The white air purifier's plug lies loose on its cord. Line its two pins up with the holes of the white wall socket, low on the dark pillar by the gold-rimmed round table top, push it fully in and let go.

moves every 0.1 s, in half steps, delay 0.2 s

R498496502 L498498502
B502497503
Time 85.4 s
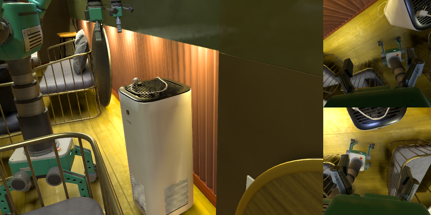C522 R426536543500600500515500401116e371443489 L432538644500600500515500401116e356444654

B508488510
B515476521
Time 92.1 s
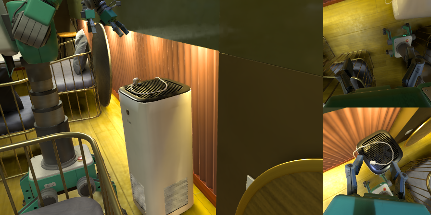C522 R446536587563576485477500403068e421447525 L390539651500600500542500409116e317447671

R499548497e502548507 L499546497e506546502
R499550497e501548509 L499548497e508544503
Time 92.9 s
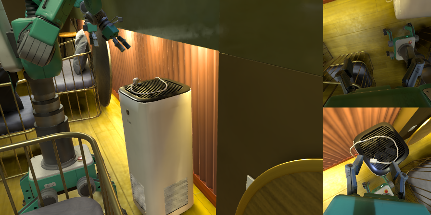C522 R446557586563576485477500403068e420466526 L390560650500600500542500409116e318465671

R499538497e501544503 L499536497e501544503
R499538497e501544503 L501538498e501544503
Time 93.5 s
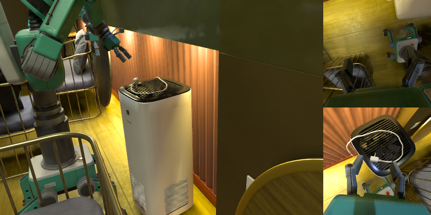C522 R446569587563576485477500403068e420479526 L390572650500600500542500409116e318478671

R499542497e501546504 L499540497e501546503
R499540497e501546503 L499538497e501546503
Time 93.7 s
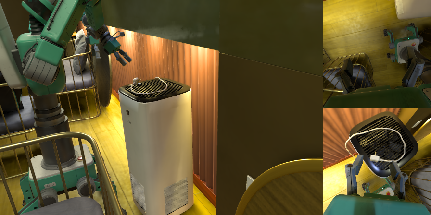C522 R446573587563576485477500403068e420484526 L390577650500600500542500409116e318483671

R499538497e501546503 L499538497e501546503
R499536497e502544501 L499536497e499544502
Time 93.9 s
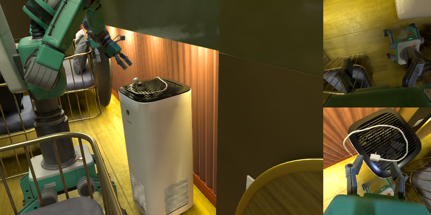C522 R446578587563576485477500403068e420488526 L390581650500600500542500409116e318487671

R499528497e501540498 L499528497e495544502
R499516497e501528498 L499516497e495532502
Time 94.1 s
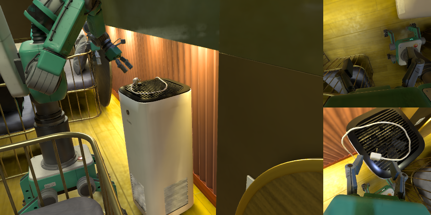C522 R446582587563576485477500403068e420493525 L390586650500600500542500409116e318492671

hold
L501498498
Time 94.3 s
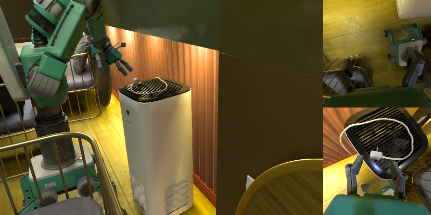C522 R446585587563576485477500403068e420496525 L390589650500600500542500409116e317496671

hold
hold
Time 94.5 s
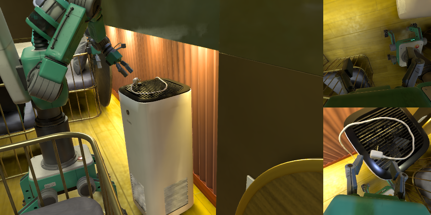C522 R446585586563576485477500403068e420496525 L390589650500600500542500409116e317496670

hold
R506508496
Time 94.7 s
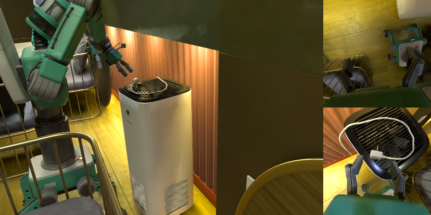C522 R446586587563576485477500403068e420496525 L390589650500600500542500409116e317496671

R515520495500498500500
R521526495
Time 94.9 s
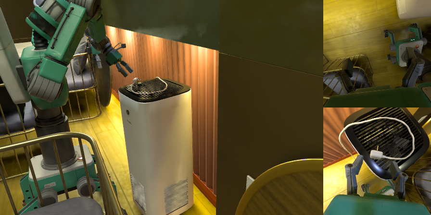C522 R446586587563576485477500403068e421496525 L390589650500600500542500409116e317496671

R521526495
R519524494500498500500
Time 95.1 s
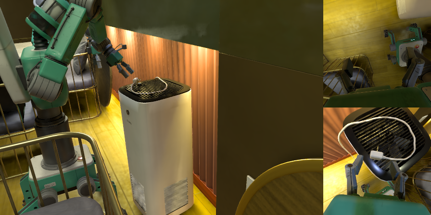C522 R448589586563576485478500403068e422497526 L390589650500600500542500409116e317496671

R515520495
R510512497
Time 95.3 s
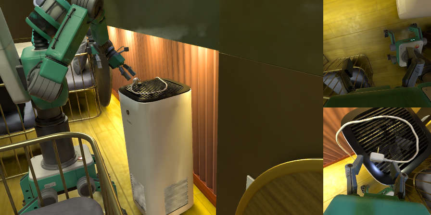C522 R450592586563576485478500403068e423499526 L390589650500600500542500409116e317496671

R506506496
hold
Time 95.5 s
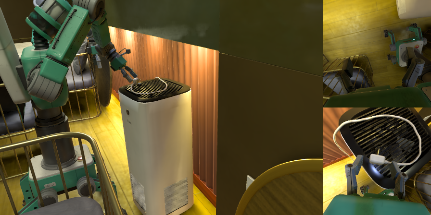C522 R452594586563577486478499402068e423499527 L390589650500600500542500409116e317496671

hold
hold
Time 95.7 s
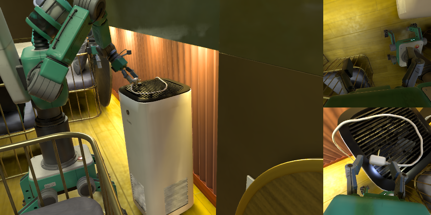C522 R452595585563576486478499402068e424500527 L390589650500600500542500409116e317496671

R498496499502500501460
R500498500502500501460
R501498498500500500460e508506501
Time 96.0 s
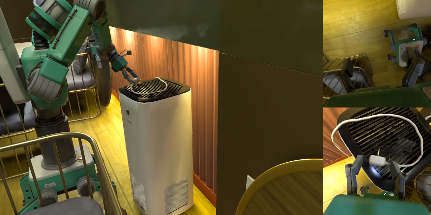C522 R452595585563576486478500402068e424499527 L390589650500600500542500409116e317496671

R499498497500500500460
R499498497500500500460
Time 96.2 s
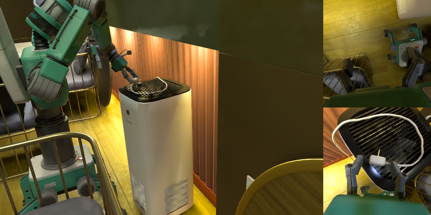C522 R452595586563577486478500402055e424500527 L390589650500600500542500409116e317496671

R499498497500500500490
R499490497500500500490
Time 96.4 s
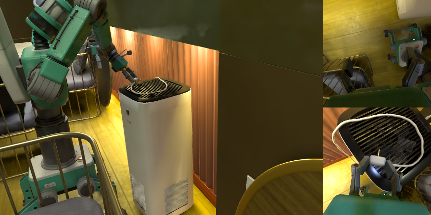C522 R452595586563577486479500402039e425500527 L390589650500600500542500409116e317496671

R499476497500500500490
R501460498
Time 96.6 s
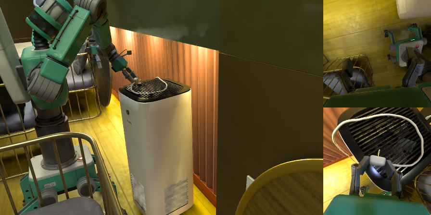C522 R452595586563577486479500402039e424500527 L390589650500600500542500409116e317496671

R501444498498500499500e497486480
R502432501492498499500e495488483
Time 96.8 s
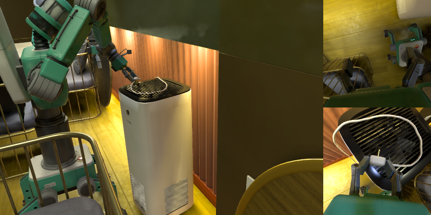C522 R452592585563577486479500402039e424498525 L390589650500600500542500409116e317496671

R506422502480494497500e489490494
R509418505472490496500e483494506
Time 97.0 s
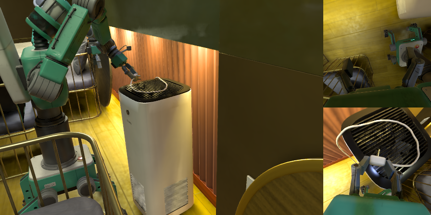C522 R452586586563577485479499402039e423496522 L390589650500600500542500409116e317496671

R510418508467490497500e479498516
R511424506467490497500e480500520
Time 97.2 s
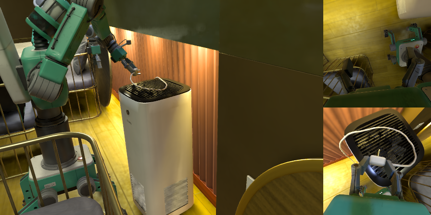C522 R453577586564574481482490402039e422495522 L390589650500600500542500409116e317496671

R511432506470490495500e480500518
R509442503476492496500e483502517
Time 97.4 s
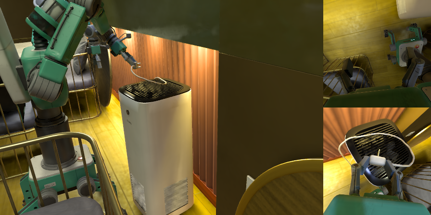C522 R455569587565571474485479403039e420495524 L390589650500600500542500409116e317496671

R506454502482494496500e488502515
R504470501488496498500
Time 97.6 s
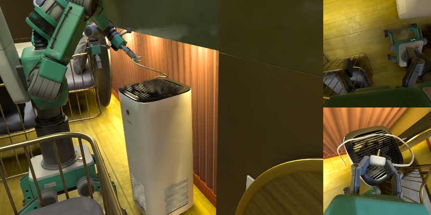C522 R456562588567568470489469406039e418495525 L390589650500600500542500409116e317496671

R501486498494498498500
hold
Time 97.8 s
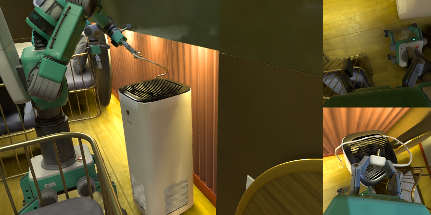C522 R456558588568565467490464407039e417495526 L390589650500600500542500409116e317496671

hold
R499498497
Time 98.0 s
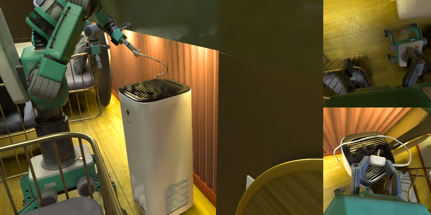C522 R457557589569564466490462408039e417495526 L390589650500600500542500409116e317496671

hold
hold
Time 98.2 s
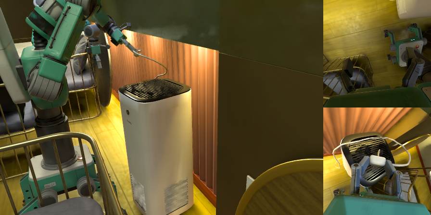C522 R456557588569564466490462408039e417495526 L390589650500600500542500409116e317496671

hold
hold
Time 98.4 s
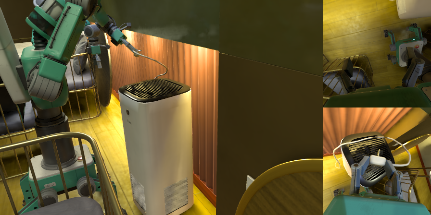C522 R457558589569564466490462408039e417495526 L390589650500600500542500409116e317496671

hold
R515504505494496498500
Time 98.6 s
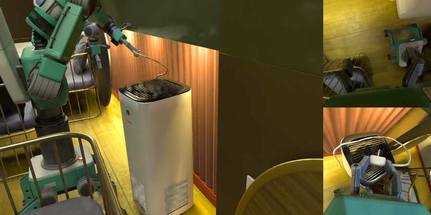C522 R457558589569564466490462408039e417495526 L390589650500600500542500409116e317496671

R535514515488492498500
R552522521484488496500
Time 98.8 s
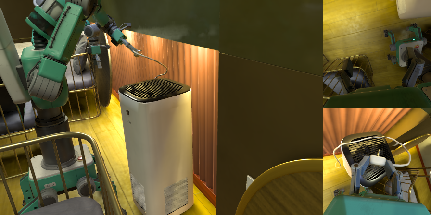C522 R457558589569564466490462408039e417495527 L390589650500600500542500409116e317496671

R559526526481484493500e520538537
R566528528477480492500e538552537
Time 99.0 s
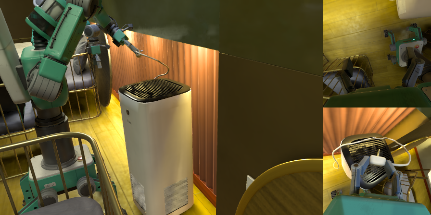C522 R462560591571562465493457410039e418499530 L390589650500600500542500409116e317496671

R573534533475480493500e550566537
R577536534475480493500e555572535
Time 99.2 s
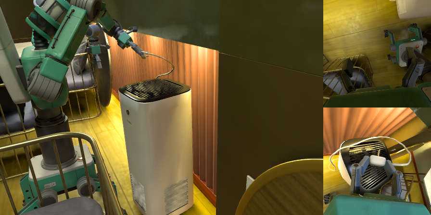C522 R468563594574558465497451413039e422503534 L390589650500600500542500409116e317496670

R577534534475480493500e543570535
R577534534475478493500e525564537
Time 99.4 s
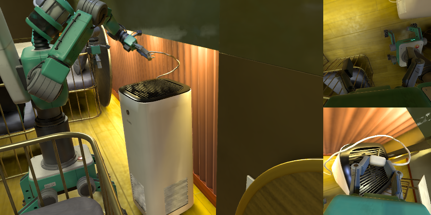C522 R476567598577553465502442418039e428511538 L390589650500600500542500409116e317496670

R575532534477478492500e517560536
R567528531479480492500e526564529
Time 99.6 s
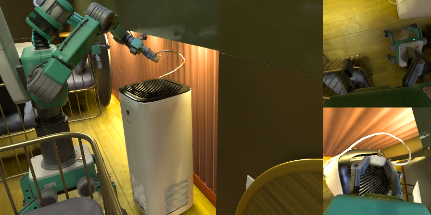C522 R484571602581548466507435424039e431518541 L390589650500600500542500409116e317496670

R559524526481484493500e526562522
R546520519485488495500e517552519
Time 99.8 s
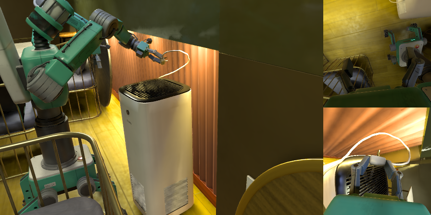C522 R492575605584543468510429431039e433524544 L390589650500600500542500409116e317496670

R533512514489490496500e512540513
R517504506e508526507
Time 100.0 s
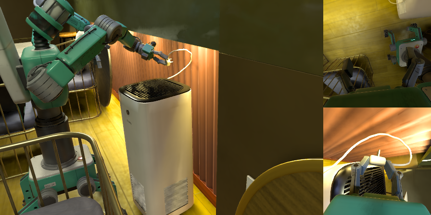C522 R498578608587540469512424436039e435529546 L390589650500600500542500409116e317496670

hold
R499496497
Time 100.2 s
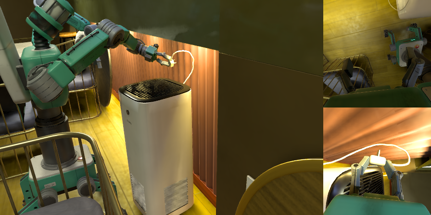C522 R501579610588538471514421440039e436532547 L390589650500600500542500409116e317496670

hold
hold
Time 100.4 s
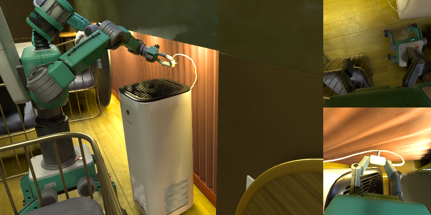C522 R502579610588538471514421440039e436532546 L390589650500600500542500409116e317496670

hold
hold
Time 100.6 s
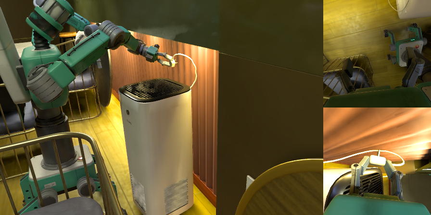C522 R502579610588538471514422440039e436532546 L390589650500600500542500409116e317496670

hold
hold
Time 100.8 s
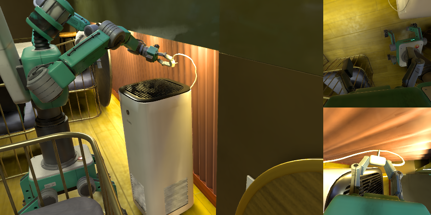C522 R502579610588538471514422440039e436532546 L390589650500600500542500409116e317496670

R511498476498500499500
R523498453
R536498430498502499500
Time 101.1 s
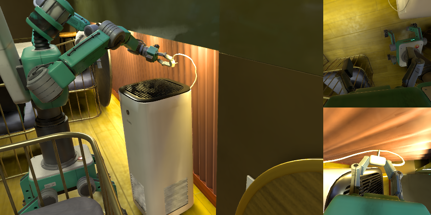C522 R502579610588538471514421440039e437531546 L390589650500600500542500409116e317496670

R542500420496504499500e535482451
R548500409496506499500e539484446
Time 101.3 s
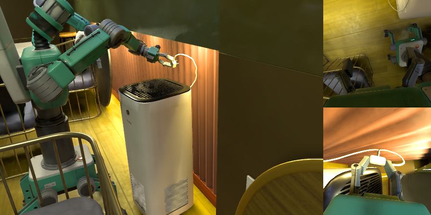C522 R505580604588537471513421440039e440528541 L390589650500600500542500409116e317496670

R552500404496506499500e536482441
R552498400496504499500e533480440
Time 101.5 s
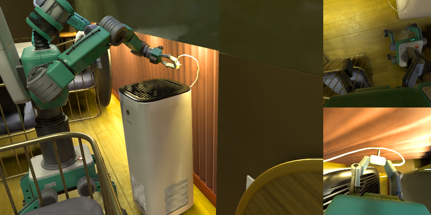C522 R510580595588536469512420441039e444525534 L390589650500600500542500409116e317496670

R550500399496504499500e529484438
R542502396496506499500e525484439
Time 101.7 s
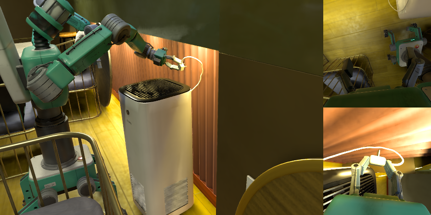C522 R516580585587535467511419442039e447523527 L390589650500600500542500409116e317496670

R534502395496506499500e521482437
R523502391498506499500e518480434
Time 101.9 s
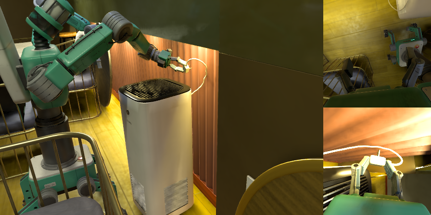C522 R521581574587535465510418443039e450520520 L390589650500600500542500409116e317496671

R513500388498506499500e515478431
R505502387498506499500e511478429
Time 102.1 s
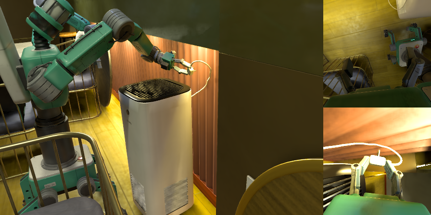C522 R524581563587534463508418444039e452518513 L390589650500600500542500409116e317496671

R499502387498506499500e507480428
R497504386498508499500e503484429
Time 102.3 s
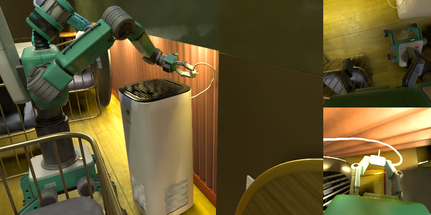C522 R525582551586534461507417444039e453515505 L390589650500600500542500409116e317496671

R497502386498508499500e501486428
R497502386498506499500e500486425
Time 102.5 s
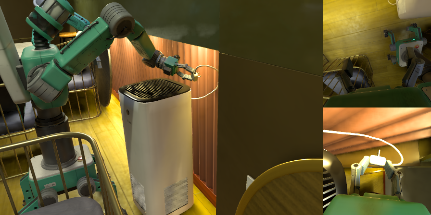C522 R525583539585533460506417445039e453513496 L390589650500600500542500409116e317496671

R499502387498506499500e498488425
R499504387498506499500e495494426
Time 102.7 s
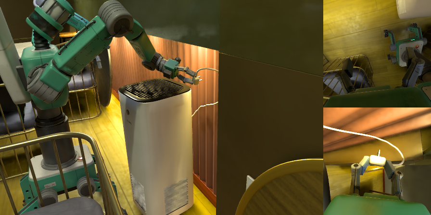C522 R525583527584533457505417445039e453511488 L390589650500600500542500409116e317496671

R499506387498506499500e493498425
R504514391498506499500e496504430
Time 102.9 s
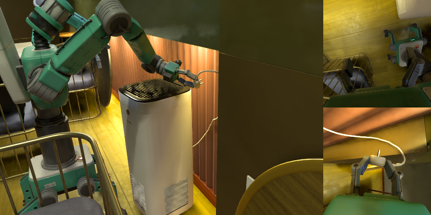C522 R525584515583533456504416445039e452510479 L390589650500600500542500409116e317496671

R511522395498506499500e500512436
R516536404498504499500e507524445
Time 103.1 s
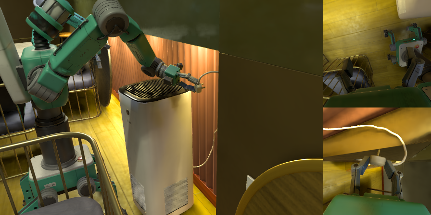C522 R525585504583532454502416446039e451510471 L390589650500600500542500409116e317496671

R522546410498502499500e513532454
R529558415496500499500e519540464
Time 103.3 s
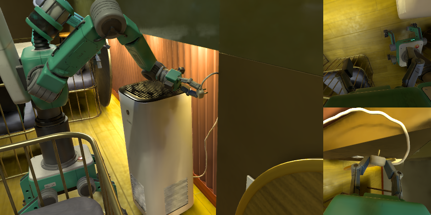C522 R527588493582532452502416447039e452512465 L390589650500600500542500409116e317496671

R533566421494500500500e525548473
R531574426490498498500
